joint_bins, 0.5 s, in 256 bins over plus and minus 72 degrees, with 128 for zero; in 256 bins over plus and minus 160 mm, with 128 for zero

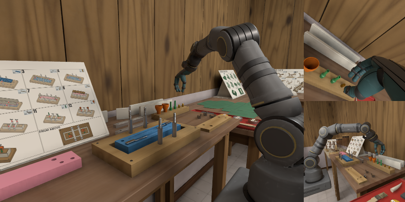R joints 13 27 -34 71 36 56 -36, 526 -281 129, -1 2 -100, 96 -28 -1, 19, tips 12 24 105, 21 55 105, 6 55 105. Torso joints 415. Base. Camera 31 473 238, 67 -72 -18, -74 -68 -1

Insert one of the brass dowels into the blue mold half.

111 143 110 133 118 111 176 61 128 128 128 128 128 128 128 128 128 129 128 128 128
